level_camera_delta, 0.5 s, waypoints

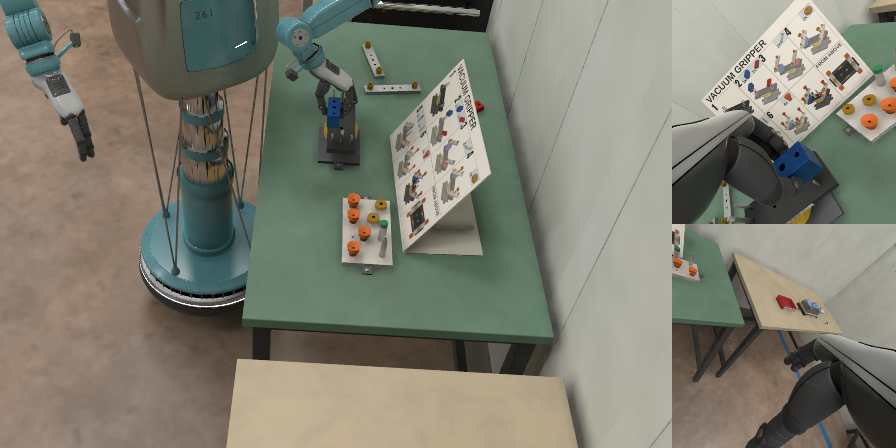R -442 1045 1198, 0 100 0, 58 0 -81, 96, tips 15 -12 123, 21 106 124, 4 106 125. L 87 1163 1483, -1 100 -1, -100 -1 0, 25, tips 15 -27 124, 21 -66 125, 5 -68 125. Base. Camera 2198, 6 72 69, 100 -8 0

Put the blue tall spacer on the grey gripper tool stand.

R500500500 L516474582501409500485t503476492i499516495m500507497 B500500500
